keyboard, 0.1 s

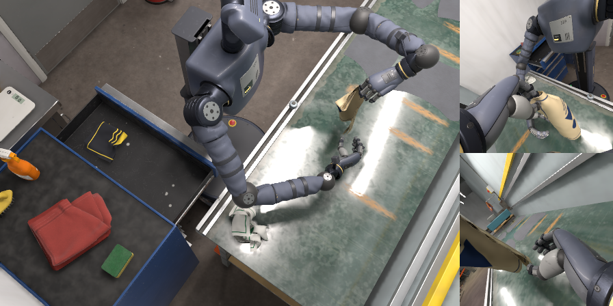R 449 1462 657, 7 26 96, 100 0 -7, 34, tips 15 23 125, 21 71 126, 4 72 125, -13 72 122, -28 74 109. L 446 1209 730, -20 97 9, 89 14 44, 0, tips 15 -47 121, 21 -58 126, 4 -56 124, -12 -51 122, -27 -53 109. Base. Camera 1581, -1 92 38, 100 2 0

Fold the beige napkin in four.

R> w1 x1
